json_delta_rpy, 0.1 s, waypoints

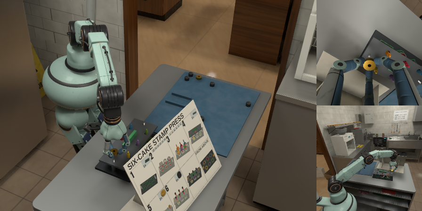R 374 -565 117, -1 1 -100, 14 99 1, 24, tips 0 -20 146, 18 10 146, -18 10 146. Base. Camera 859 -1611 1211, -23 76 -61, 95 30 2

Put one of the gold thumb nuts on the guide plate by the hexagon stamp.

{"arm": {"position": {"x": 0.0, "y": 0.0, "z": -3.0}, "grip": 0.06, "thumb": {"thumb_x": 0.0, "thumb_y": 9.0, "thumb_z": -4.0}, "index": {"index_x": -12.0, "index_y": -7.0, "index_z": -6.0}, "middle": {"middle_x": 12.0, "middle_y": -6.0, "middle_z": -6.0}}, "base": {"forward": 0.3, "left": 0.5, "turn_left": 0.0}}
